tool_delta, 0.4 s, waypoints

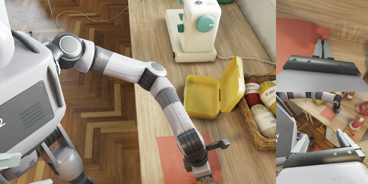R -215 517 288, 54 63 56, 77 -11 -63, 94. L 222 860 472, 37 93 4, 9 1 -100, 8. Camera 877, 0 71 70, 100 0 0

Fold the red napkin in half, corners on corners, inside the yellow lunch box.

R500501501500500500500 L496501507500499500497
